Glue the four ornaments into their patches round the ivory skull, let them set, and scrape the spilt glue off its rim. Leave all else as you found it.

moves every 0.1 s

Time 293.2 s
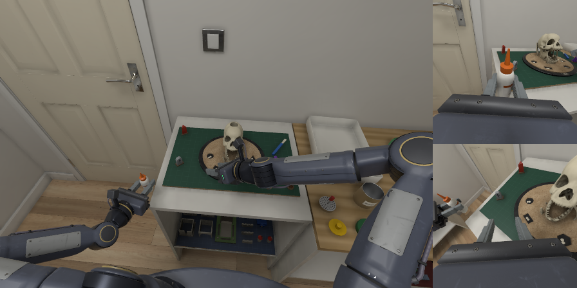C548 R495659362438561549573522564046e598581310 L440666354530522593595500469031e371603267 E506548

R458512523505502496500e459518533 Le501498503
R458512524506502495500e456518529
R460512525507503495500e453518525
R461511525507503495500e452515520 L501499499
R466509522506503494500e453513515
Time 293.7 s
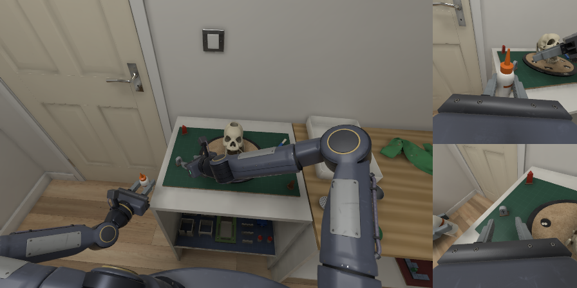C548 R474665374445561558577510563046e573590325 L440666354530522593595500469031e372602268 E506548

R471508520506504494500e458509510
R480505515505503496500
R489502509503502498500
R497499504
R500499500
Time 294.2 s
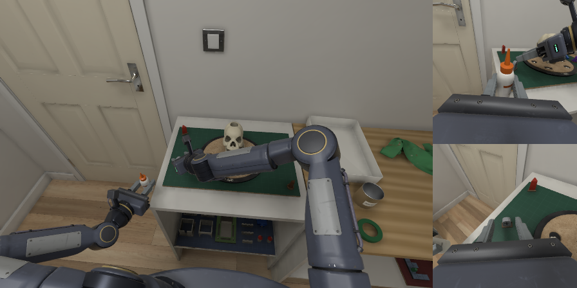C548 R464668381452560564580500560046e558593328 L440666354530522593595500469031e372602268 E506548

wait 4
L501499499
R502498499 L502499499
hold
L502499499
hold
hold
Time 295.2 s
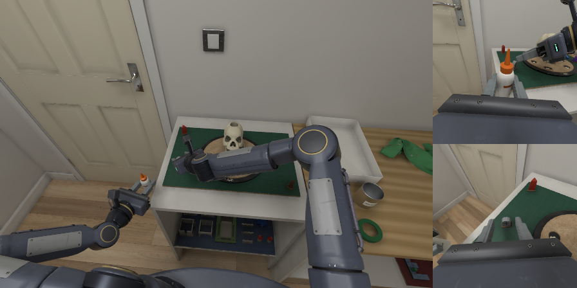C548 R464667381452560564580500560046e559593328 L440666354530522593595500469031e372603268 E506548

R500502500
R499506502
R498511505
R497515507500499499489
R496517508
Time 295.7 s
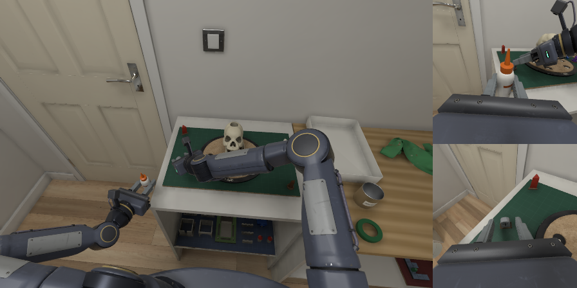C548 R463673384452561563580500561046e557597329 L440666354530522593595500469031e372603268 E506548

R495517507
R495513506
R496510505
R497506503
R499503502
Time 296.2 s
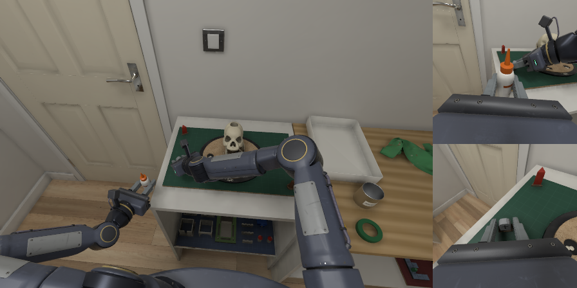C548 R460680387452560563579500561035e553603330 L440666354530522593595500469031e372603268 E506548

hold
R501500499
R501499499500500500465
hold
hold
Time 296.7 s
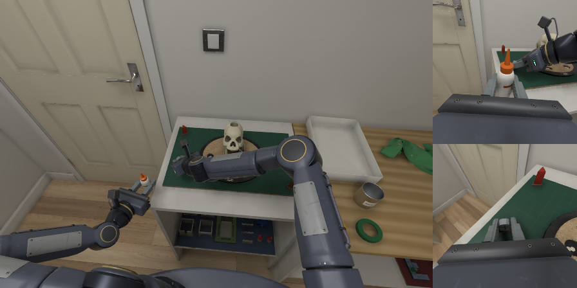C548 R460680387452561563579500561023e552604330 L440666354531522593595500469031e372603268 E506548

hold
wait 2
R501496499
R501492499500501500500
R502489499499504500500
R504487500498507499500
